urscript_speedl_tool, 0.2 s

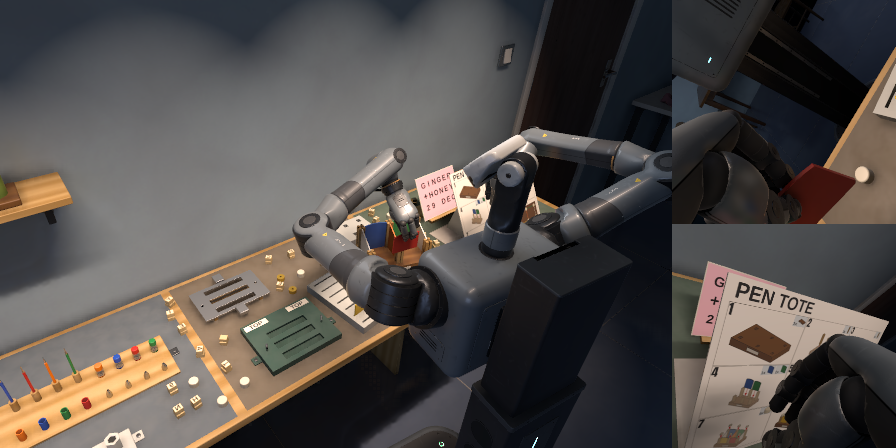R 507 770 1264, 1 100 -1, 11 1 99, 15, tips 17 31 124, 25 63 125, 6 62 125, -13 41 66. L 226 826 1138, 28 95 11, -39 1 92, 0, tips 17 -39 123, 24 -54 125, 6 -54 124, -14 -43 56. Base. Camera 1012, 1 57 82, 100 -2 0

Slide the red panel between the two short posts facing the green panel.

speedl(in_tool([0.000, 0.000, 0.000, 0.00, 0.00, 0.00]), a=5) # right
rq_move(215) # right
set_thumb([0.000, 0.000, 0.000]) # right
set_index([0.000, 0.000, 0.000]) # right
set_middle([0.000, 0.000, 0.000]) # right
set_ring([0.000, 0.000, 0.000]) # right
speedl(in_tool([-0.170, 0.132, 0.034, 0.11, 0.00, 0.36]), a=5) # left
rq_move(255) # left
set_thumb([0.000, 0.000, 0.000]) # left
set_index([0.000, 0.000, 0.000]) # left
set_middle([0.000, 0.000, 0.000]) # left
set_ring([0.000, 0.000, 0.000]) # left
set_base([0.000, 0.000, 0.00])
